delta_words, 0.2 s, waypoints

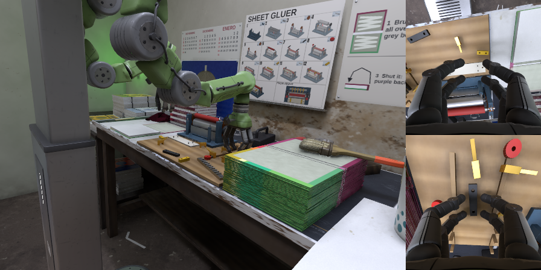R 148 285 924, -1 100 0, -73 -1 68, 27, tips 18 -21 147, 18 21 147, -18 21 146, -18 -22 146. L -165 168 1126, 0 100 0, -51 0 86, 32, tips 18 24 147, 18 -24 147, -18 -24 147, -18 24 146. Base. Camera 1185, 1 25 97, 100 -5 0

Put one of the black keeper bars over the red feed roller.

R right 1 down 2 away 1 tipaway 0 close 1t500501500i500500500m500500500r500500500 L away 1 tipaway 0 close 1t500500500i500500500m500500500r500501500 B500500500
